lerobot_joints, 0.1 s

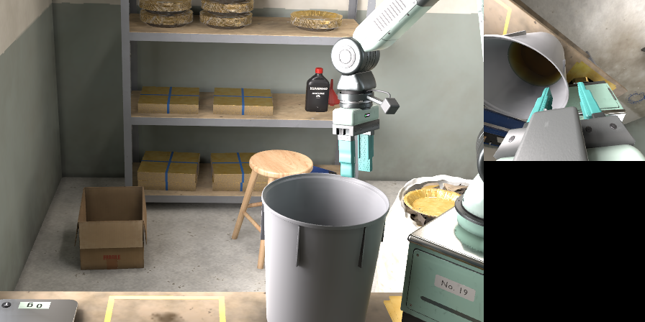R joints -27 6 -16 134 11 50 2, 267 51 296, -17 8 -98, 1 -100 -8, 52. Camera -478 1250 865, 61 -70 -38, -74 -67 4
{"j1.pos": -27.2, "j2.pos": 6.3, "j3.pos": -16.4, "j4.pos": 134.0, "j5.pos": 10.7, "j6.pos": 49.5, "j7.pos": 2.4, "grip.pos": 55}

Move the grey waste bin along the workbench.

{"j1.pos": -26.6, "j2.pos": 9.8, "j3.pos": -15.7, "j4.pos": 137.7, "j5.pos": 13.6, "j6.pos": 42.8, "j7.pos": 0.4, "grip.pos": 43}
